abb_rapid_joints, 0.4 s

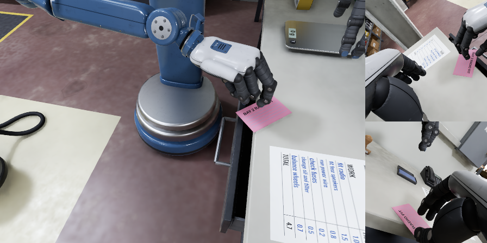R joints 56 4 -90 87 -149 21 -152, 569 401 191, 12 48 -87, 24 84 49, 25, tips 21 43 177, 34 89 178, 9 89 178, -14 57 94, -30 55 85. L joints -34 44 49 133 61 -80 5, 432 576 323, 0 0 -100, -100 0 0, 136, tips 21 15 175, 30 -148 177, 6 -149 178, -18 -150 173, -40 -147 146. Torso joints 515. Camera 1013 346 639, -58 -18 -79, -25 97 -4
T_ROB_R: MoveAbsJ [55.7,4.3,-90.4,87.4,-149.0,21.4,-152.1], vmax, fine, tool0;
T_ROB_R: g_MoveTo 24.6;
T_ROB_R: Set_thumb [21.3,43.2,176.9];
T_ROB_R: Set_index [33.8,88.8,178.0];
T_ROB_R: Set_middle [8.8,89.3,177.6];
T_ROB_R: Set_ring [-13.6,56.8,93.6];
T_ROB_R: Set_little [-30.1,55.5,84.7];
T_ROB_L: MoveAbsJ [-34.0,44.1,49.2,133.3,61.2,-80.4,4.8], vmax, fine, tool0;
T_ROB_L: g_MoveTo 136.3;
T_ROB_L: Set_thumb [21.3,15.4,175.3];
T_ROB_L: Set_index [29.9,-148.4,177.0];
T_ROB_L: Set_middle [5.7,-149.0,177.9];
T_ROB_L: Set_ring [-17.8,-149.9,172.6];
T_ROB_L: Set_little [-39.9,-147.0,145.9];
Set_torso [515.0];

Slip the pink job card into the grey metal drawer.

T_ROB_R: MoveAbsJ [45.5,9.8,-85.7,86.5,-156.5,-0.9,-156.1], vmax, fine, tool0;
T_ROB_R: g_MoveTo 24.4;
T_ROB_R: Set_thumb [21.5,43.5,176.9];
T_ROB_R: Set_middle [9.6,89.4,178.1];
T_ROB_R: Set_ring [-13.7,56.9,93.6];
T_ROB_R: Set_little [-29.7,55.5,84.6];
T_ROB_L: MoveAbsJ [-34.0,44.2,49.1,133.3,61.1,-80.4,4.8], vmax, fine, tool0;
